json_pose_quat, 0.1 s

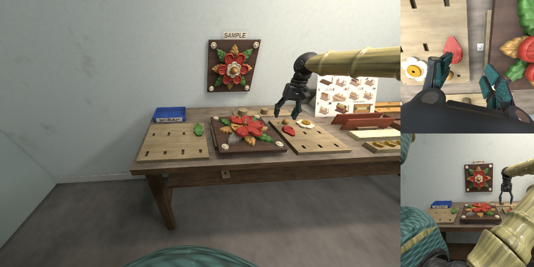R 843 -211 72, 0 0 -100, -2 100 0, 70. Camera 134 25 405, 76 24 -60, 30 -96 0
{"arm": {"position": [0.843, -0.211, 0.072], "rotation": [0.001, -0.012, 1.000, -0.002], "gripper": 0.070}}

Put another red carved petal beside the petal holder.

{"arm": {"position": [0.823, -0.180, 0.075], "rotation": [0.000, 0.174, 0.985, -0.002]}}
